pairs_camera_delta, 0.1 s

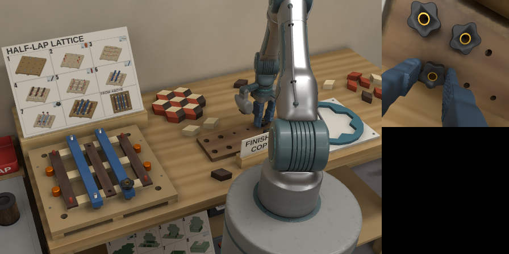R 247 -15 1750, -2 80 60, -81 34 -47, 38. Base. Camera 1077, 2 -80 -60

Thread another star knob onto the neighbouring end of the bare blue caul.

position x=+0 y=-4 z=-3 grip=-38 | base forward=+0 left=+0 turn_left=+0.0
